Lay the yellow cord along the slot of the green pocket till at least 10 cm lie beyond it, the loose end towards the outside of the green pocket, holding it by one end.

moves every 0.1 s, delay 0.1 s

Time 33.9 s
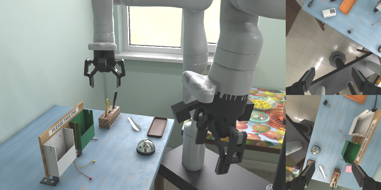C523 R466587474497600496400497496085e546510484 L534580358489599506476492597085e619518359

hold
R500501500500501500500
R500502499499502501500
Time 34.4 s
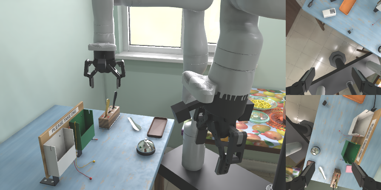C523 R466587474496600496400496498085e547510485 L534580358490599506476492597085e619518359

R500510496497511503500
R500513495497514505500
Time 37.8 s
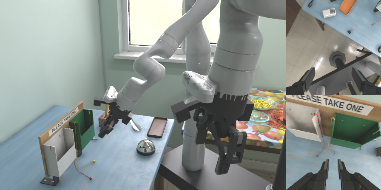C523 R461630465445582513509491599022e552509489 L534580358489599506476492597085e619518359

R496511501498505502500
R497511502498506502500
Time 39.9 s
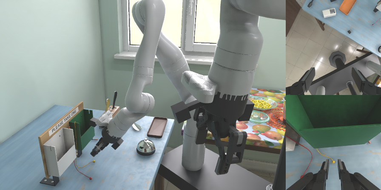C523 R452656472442578523537500593022e506521484 L534580358489599506476492597085e619518359

R495516502
R497514502500500501500
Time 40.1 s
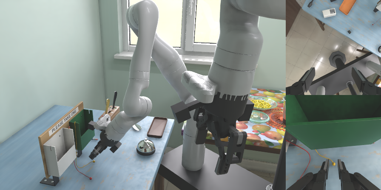C523 R449661472443579523537500593022e500524484 L534580358489599506476492597085e619518359

R498512501
R499509500
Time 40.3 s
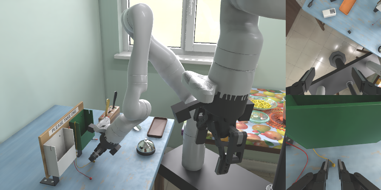C523 R449664472442578523537500593022e496527483 L534580358489599506476492597085e619518359

R500507500
R500504500
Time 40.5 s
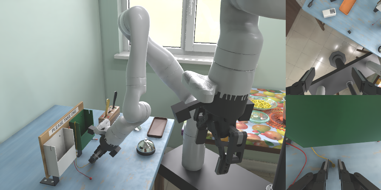C523 R449665472442578523537500593022e493529483 L534580358489599506476492597085e619518359

hold
hold
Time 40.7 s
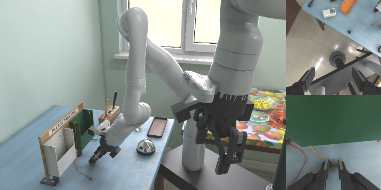C523 R449666473442578523537500593022e491530482 L534580358489599506476492597085e619518359

R500500500500500500485
hold
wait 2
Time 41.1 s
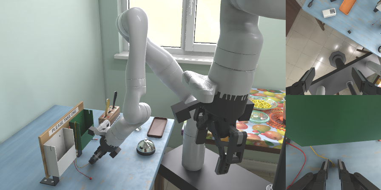C523 R449666473442578523537500593022e491530482 L534580358490599506476492597085e619518359

hold
R500499500500500500496
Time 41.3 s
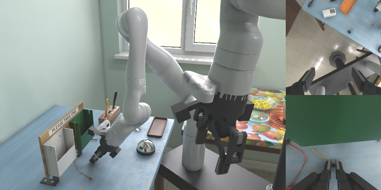C523 R449666473442578523537500593009e491530482 L534580358490599506476492597085e619518359

hold
hold
